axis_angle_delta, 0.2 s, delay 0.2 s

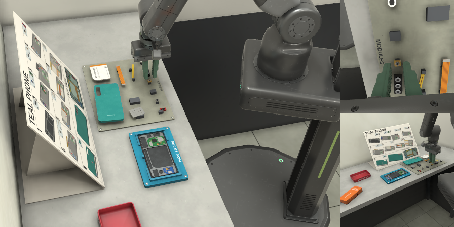R 452 49 40, 0 0 -100, 91 41 0, 17. Camera 285 1229 1060, 6 -71 -71, -99 -14 6

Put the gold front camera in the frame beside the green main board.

position: 0.0 0.0 -0.5; rotation: -0.65 -0.60 -0.46 0.1
